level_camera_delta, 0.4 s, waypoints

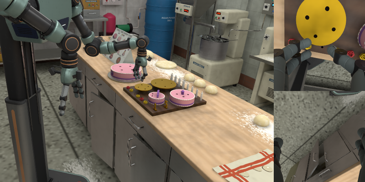R -222 460 874, 0 100 0, 22 0 98, 126, tips 0 -75 146, 12 74 147, -12 74 147. L 55 606 1536, -1 100 2, 61 2 -79, 27, tips 0 22 145, 12 -22 147, -12 -22 147. Base. Camera 727, 2 41 91, 100 -6 0

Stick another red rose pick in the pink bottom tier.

R500500500500500500500 L515532388499491499500t500500500i500500500m500500500 B500500500
